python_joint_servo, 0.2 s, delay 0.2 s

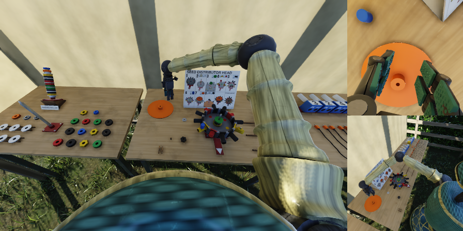R joints 108 16 53 77 117 66 122, 865 -14 912, -2 0 -100, -95 -31 2, 48. Torso joints 646. Base. Head -4 48. Camera 129 -5 1493, 67 -4 -74, -6 -100 0
arm.servo_j([1.886, 0.271, 0.933, 1.349, 2.042, 1.149, 2.123])
arm.gripper.move(0.048)
torso.move(0.646)
base.move(0.000, 0.000, 0.000)
head.move(-0.064, 0.838)

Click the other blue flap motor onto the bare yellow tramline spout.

arm.servo_j([1.730, 0.166, 0.960, 0.942, 2.070, 1.215, 1.887])
